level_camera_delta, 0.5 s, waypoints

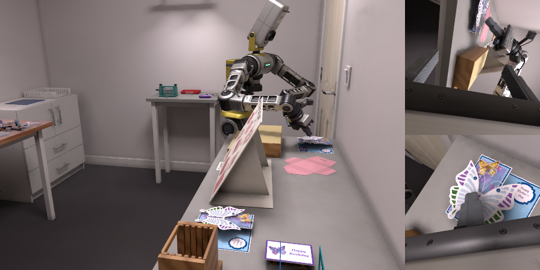R 485 429 1489, 59 75 31, 48 -1 -88, 0. L 457 397 1733, -8 34 -94, -8 -94 -34, 110. Base. Camera 488, -1 28 96, 100 2 0

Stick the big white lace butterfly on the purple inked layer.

R451436473500500500598 L500500500500500500500 B500500500
